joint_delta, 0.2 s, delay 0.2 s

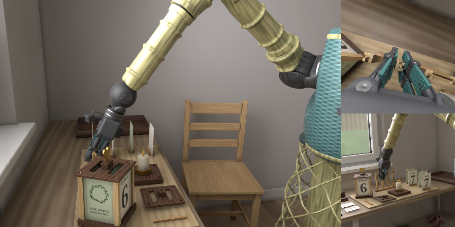R joints 131 17 -20 93 1 -10 9, 821 -597 875, 37 -24 -90, -56 -83 0, 13. Torso joints 602. Base. Camera 1324 176 1275, -73 -63 -26, -66 75 3

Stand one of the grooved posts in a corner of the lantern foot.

R524492492508499485500495 B500500500
